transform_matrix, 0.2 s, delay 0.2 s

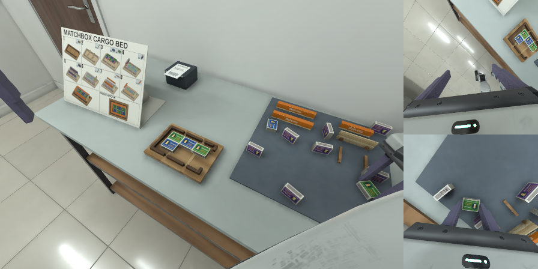R 183 -578 30, 0 0 -100, 96 -28 0, 51. L 492 239 307, 0 0 -100, 0 -100 0, 128. Base. Head -22 48. Camera 143 -29 529, 62 -25 -74, -37 -93 0
right matrix: 0.276 0.961 0.001 0.183 0.961 -0.276 -0.001 -0.578 0.000 0.001 -1.000 0.030; gripper: 0.051
left matrix: 1.000 0.001 0.000 0.492 0.001 -1.000 -0.001 0.239 0.000 0.001 -1.000 0.307; gripper: 0.128
base: 0.000 0.000 0.000
head: -0.384 0.839

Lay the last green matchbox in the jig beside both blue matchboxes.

right matrix: 0.276 0.961 0.001 0.184 0.961 -0.276 0.000 -0.577 0.000 0.001 -1.000 0.050; gripper: 0.049
left matrix: 1.000 0.001 -0.001 0.492 0.001 -1.000 -0.001 0.239 -0.001 0.001 -1.000 0.307
head: -0.386 0.840
